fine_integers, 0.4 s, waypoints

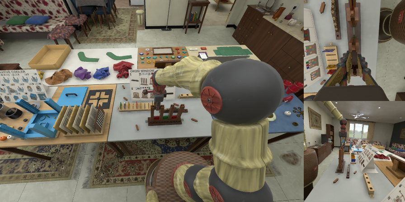R 439 160 231, 0 1 -100, -100 -6 0, 15. Base. Camera 1 195 915, 58 1 -81, 1 -100 0
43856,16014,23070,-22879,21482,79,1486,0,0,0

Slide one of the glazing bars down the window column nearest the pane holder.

43864,16030,14597,-22851,21449,45,0,-4,14,0
